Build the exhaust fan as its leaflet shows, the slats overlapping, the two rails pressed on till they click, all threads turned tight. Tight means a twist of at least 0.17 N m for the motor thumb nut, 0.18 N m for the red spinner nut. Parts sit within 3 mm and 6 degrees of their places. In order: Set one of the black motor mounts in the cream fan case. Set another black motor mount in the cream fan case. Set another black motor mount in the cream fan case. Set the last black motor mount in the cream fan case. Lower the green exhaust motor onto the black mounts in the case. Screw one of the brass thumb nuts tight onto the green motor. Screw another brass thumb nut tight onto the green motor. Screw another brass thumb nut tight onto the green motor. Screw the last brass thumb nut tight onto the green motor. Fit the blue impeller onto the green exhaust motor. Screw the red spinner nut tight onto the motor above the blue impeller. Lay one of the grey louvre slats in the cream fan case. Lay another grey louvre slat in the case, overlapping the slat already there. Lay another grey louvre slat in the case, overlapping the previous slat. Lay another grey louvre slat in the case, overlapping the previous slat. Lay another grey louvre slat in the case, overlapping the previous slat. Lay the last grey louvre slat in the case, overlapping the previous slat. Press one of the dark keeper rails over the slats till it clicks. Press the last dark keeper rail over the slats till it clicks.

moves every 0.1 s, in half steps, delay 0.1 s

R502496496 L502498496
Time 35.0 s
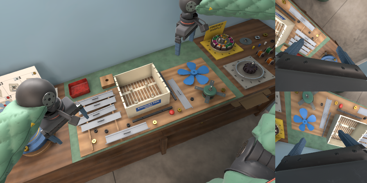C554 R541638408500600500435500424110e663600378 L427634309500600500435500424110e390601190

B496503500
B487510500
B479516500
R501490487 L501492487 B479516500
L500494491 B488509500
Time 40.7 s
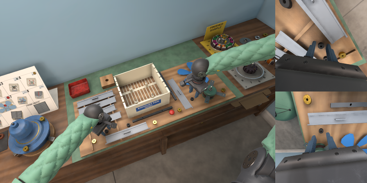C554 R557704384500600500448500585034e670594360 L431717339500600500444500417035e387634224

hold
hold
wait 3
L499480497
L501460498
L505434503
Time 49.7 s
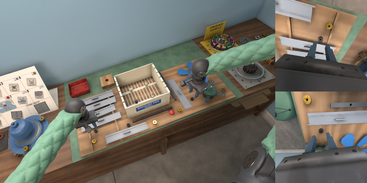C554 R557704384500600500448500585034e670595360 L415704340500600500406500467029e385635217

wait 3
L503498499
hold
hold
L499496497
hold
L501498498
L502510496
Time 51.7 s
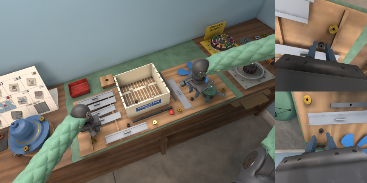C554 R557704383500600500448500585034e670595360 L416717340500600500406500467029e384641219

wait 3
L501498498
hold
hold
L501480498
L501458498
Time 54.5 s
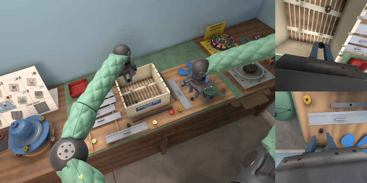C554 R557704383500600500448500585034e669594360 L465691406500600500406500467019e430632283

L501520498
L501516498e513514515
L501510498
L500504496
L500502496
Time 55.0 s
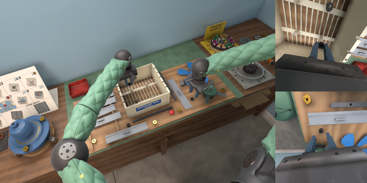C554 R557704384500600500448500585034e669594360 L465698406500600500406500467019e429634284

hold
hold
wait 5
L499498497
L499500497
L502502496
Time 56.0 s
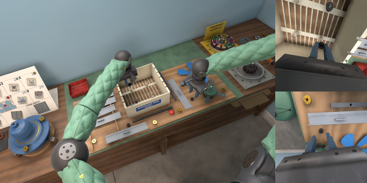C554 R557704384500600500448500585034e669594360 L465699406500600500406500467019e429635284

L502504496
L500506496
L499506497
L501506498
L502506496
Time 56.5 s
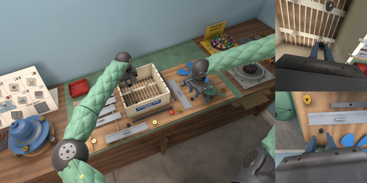C554 R557704384500600500448500585034e669594360 L465701406500600500406500467019e429636284

L502508496
L499508497
L499508497
L501506498
L502506496
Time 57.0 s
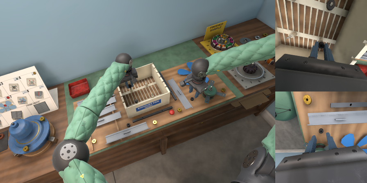C554 R557704384500600500448500585034e669594360 L465704406500600500406500467019e428638284

L502508496
L499508497
L499506497
L501506498
L502506496
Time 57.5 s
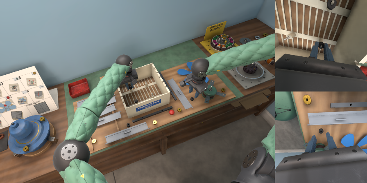C554 R557704384500600500448500585034e669594360 L465707406500600500406500467019e428639284

L500506496
L499506497
L499510497
L499498497
hold
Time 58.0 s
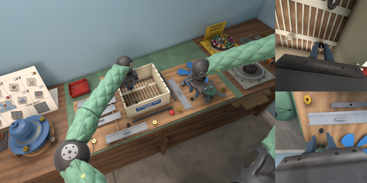C554 R557704383500600500448499585034e669594360 L465708406500600500406500467019e428640284

hold
hold
hold
hold
L501498498500500500510
hold
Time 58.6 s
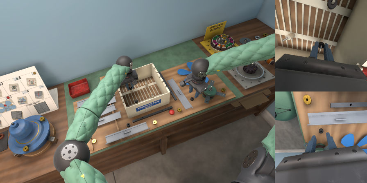C554 R557704384500600500448500585034e669594360 L465708406500600500406500467019e428640284

L500496496
R502504496 L500484496
R502518496 L500466496
R502534496 L500436496500496500500
R502548496 L498406490500488500500
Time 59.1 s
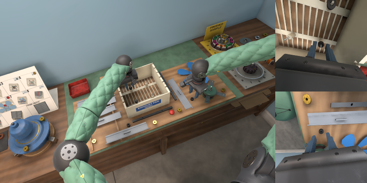C554 R557706383500600501448499585034e669595361 L465706405500600500406500467029e428639284

R501544498 L495402473500464500500
R501532498 L489412451500434500500
R502516496 L485434436501414498500e474448457
R500506496 L482456430501404498500e471452454
R499500497500500500477 L482476428500400500500e473462454
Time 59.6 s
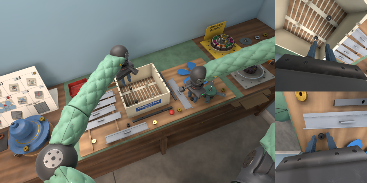C554 R557716384500600500448500585034e667600366 L463684397500600501430500429029e423623275

L484490429498400499500e474470457
L484494429499396497500e473468453
L483496426501394498500e475464449
L482496424500392500500e481462450
L482496424498392499500e486458449
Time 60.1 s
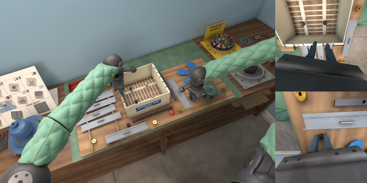C554 R557717384500600500448500585019e667600366 L458681378500600501517501402029e414611259

L481496425499394497500e488458450
L483496426501394498500e492456450
L481498425500392500500e497454450
L483498426498394499500e502454453
L483502426499394497500e504454453
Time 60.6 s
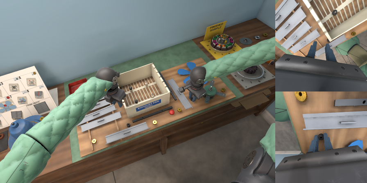C554 R557717383500600500448500585018e667600366 L453681358500600501592501461029e411596241

L483508431500400500500e508458458
L487512443500418500500e509468471
L493518464500448500500
L496516480498472499500
R501498498 L498508490
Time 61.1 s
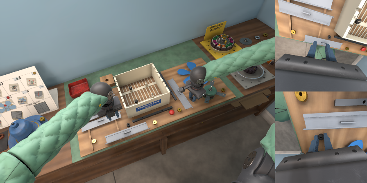C554 R557717383500600500448500585018e667600367 L449684343500600501592500539029e412585229

L500500496500498500500
hold
hold
R502478496
R501454498e501484489
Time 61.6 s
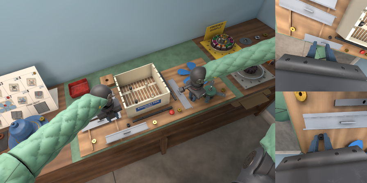C554 R557717383500600500448500585018e667600367 L449686342500600500590500544029e412585229

R494424499e503474479
R485400504e500474480
R463392514e485478495
R443398524e464488521
R424424531e442500546
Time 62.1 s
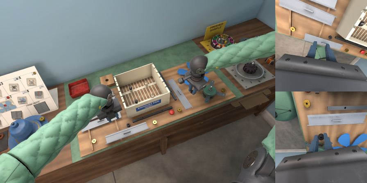C554 R553696385500600501448499585018e668593360 L449685342500600500590500543029e412585229

R410442538
R404462542
R402476541
R399488542
R394494544
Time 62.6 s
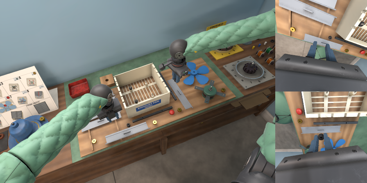C554 R530682396501600500448500585018e647587370 L449686342500600500590500543029e412585229

R387498549
R387504549
R391512547e371508537
R399520542e386526542
R429532531e423552548
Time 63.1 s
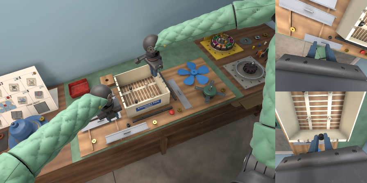C554 R500683409501600500448501585018e615582379 L449686342500600500590500543029e413584229

R463546518e451554544
R490550507e469540530
R498538499e474524519
R500528496
R501522498
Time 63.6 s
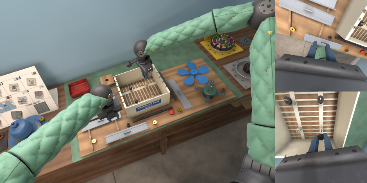C554 R490694414500600500448500585018e605590386 L449686342500600500590500543029e413584229

R501518498
R501512498
R501504498
hold
hold
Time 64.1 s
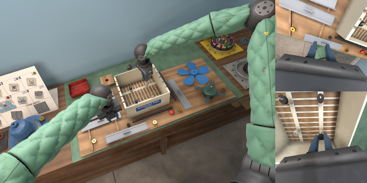C554 R490699414500600500448500585018e604592388 L449686342500600500590500543029e413584229

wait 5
R501498498
R503500499
R503504499
R501506498
R501506498
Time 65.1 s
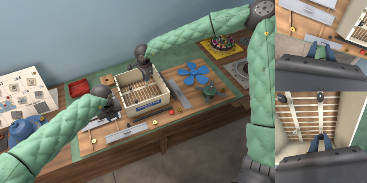C554 R490700415500600500448500585018e604592388 L449686342500600500590500543029e413584229

R501506498
R502508496
R502508496
R501506498
R499506497
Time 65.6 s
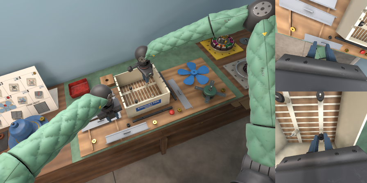C554 R490703415500600500448500585018e603593388 L449686342500600500590500543029e413584229

R499506497
R501506498
R501506498
R502506496
R502506496
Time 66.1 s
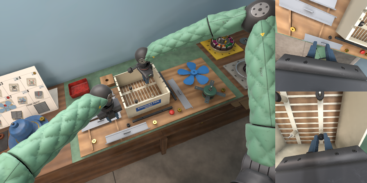C554 R490706415500600500448500585018e602594389 L449686342500600500590500543029e413584229

R499508497
R501508498
R501506498
R501506498
R500506496
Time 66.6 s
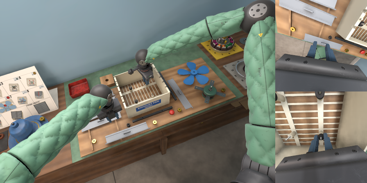C554 R490708415500600500448500585018e601595390 L449686342500600500590500543029e413584229

R500504496
R501500498
R501498498
hold
hold
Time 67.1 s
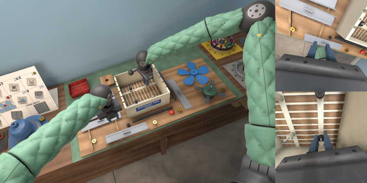C554 R490710415500600500448500585018e601596390 L449686342500600500590500543029e413584229

R501496498500500500511
hold
hold
hold
R499494497 L501498498
R499478497 L513506501
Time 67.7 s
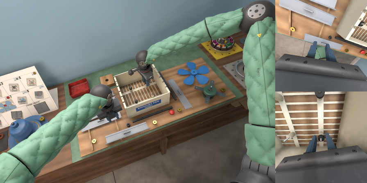C554 R490710415500600500448500585029e601596390 L449686342500600500590500543029e413584229

R502458496 L527520508
R506430496 L548542515
R511404494 L563560520
R536396488501502498500 L551564514
R566404480501504498500e574486479 L528558506e506530549
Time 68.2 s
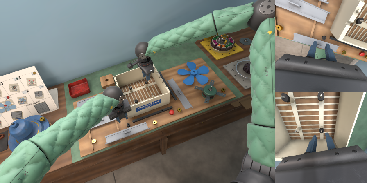C554 R492693414500600500448500585029e606591387 L460697346500600500590500543029e416587238

R592432472500506500500e596506483 L509534500e502522529
R611456470500508500500e611518483 L503512499
R618482468500508500500e611532483
R619498467501508498540e615546485 L499500497
R609508469499508497540e601556487 L499500497
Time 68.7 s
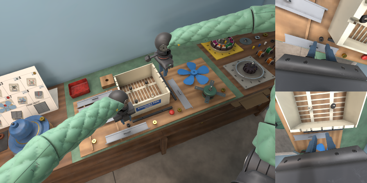C554 R520681407499600501453499588029e636592379 L462703347500600500590500543029e417589243

R598508474499506497540
R588508477499506497535
R571506480
R559506481501504498500
R554506483501504498500e553564496
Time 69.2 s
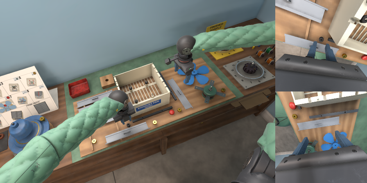C554 R543683401500600500458499591090e663608374 L462704347500600500590500543029e417590243

R553504485e547548489
R556506484500504500500e537494467
R562504480e530442444
R565502479501504498500e525418432
R566502480501506498500e524432434
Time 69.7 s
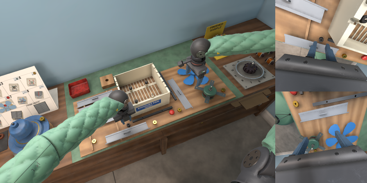C554 R558686397500600501461499592090e677611364 L462704347500600500590500543029e417590243

R578508479500506500500e538460432
R592512476498506499500e548472425
R585514478e547496440
R568514481500504500500e538506456
R539510487
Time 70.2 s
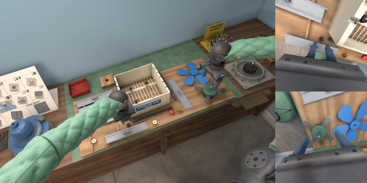C554 R579689391500600500465500594090e689599342 L462703347500600500590500543029e417590243

R514504493
hold
hold
hold
R502496496
